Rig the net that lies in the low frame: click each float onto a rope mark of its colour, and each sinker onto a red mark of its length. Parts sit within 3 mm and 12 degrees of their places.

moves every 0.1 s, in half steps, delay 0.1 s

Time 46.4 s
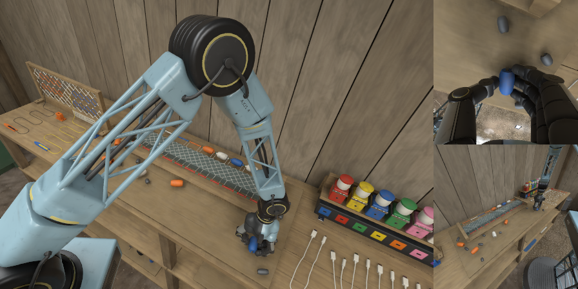C541 R551706358496600501597504476026t500476674i530520677m500526678r470521677e500534351

R466428559500484500500
R451440586500478500500
R442460602498474501500
R437480611498470501500
R437492614500470500500
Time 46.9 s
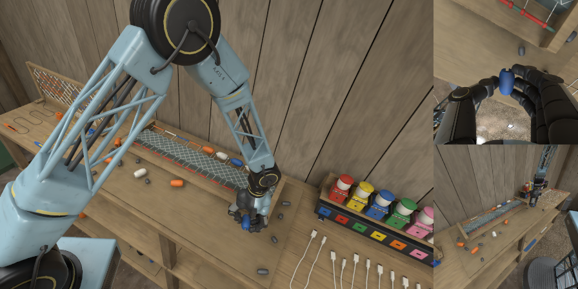C541 R541691375497600501599503490026t500476674i530520677m500526678r470521677e485524356

R437496614500470500500
R438498616500470500500
R434500618500470500500e462512543
R435502615501470502500
R436500612501470502500
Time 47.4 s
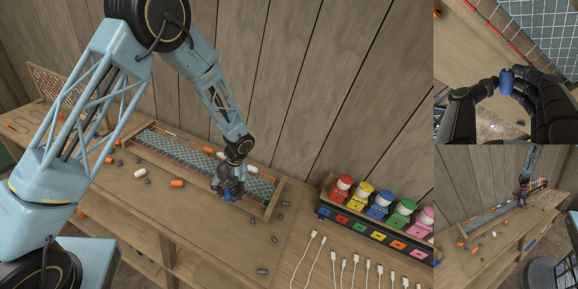C541 R523690408497600499598503520026t500476674i530520677m500526678r470521677e471526371

R437500614502470499500
R435500615502470499500
R437500614500470500500
R437500614501470502500t500532485i500484494m500476491
R437500614503470501500
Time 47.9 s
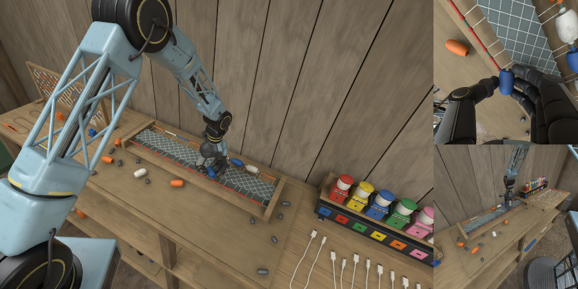C541 R506690437497600498589504546026t500476674i530520677m500526678r470521677e461533383

R437498614502470499500
R437498614502470499500
R435500615500472500500
R437502611500472500500
R437500614503470501500
